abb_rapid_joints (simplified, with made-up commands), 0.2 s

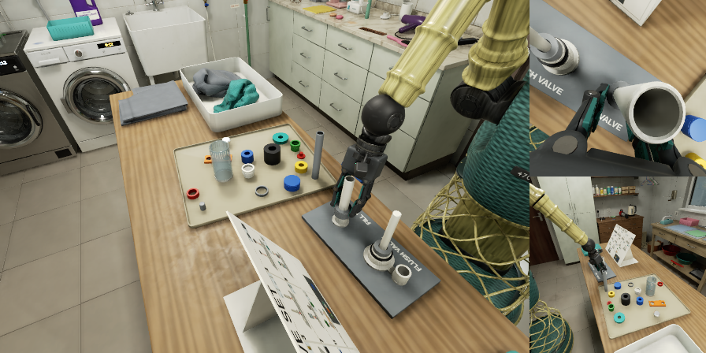R joints 161 -2 -4 126 20 -18 149, 650 -234 70, 31 4 -95, 17 -99 1, 40. Torso joints 457. Camera 1102 39 612, -43 -60 -67, -79 61 -3
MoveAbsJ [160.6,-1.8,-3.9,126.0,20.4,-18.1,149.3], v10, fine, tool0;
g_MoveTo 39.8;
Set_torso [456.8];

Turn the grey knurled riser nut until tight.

MoveAbsJ [160.4,-10.1,-5.8,126.1,29.2,-19.0,160.4], v200, fine, tool0;
g_MoveTo 0.6;
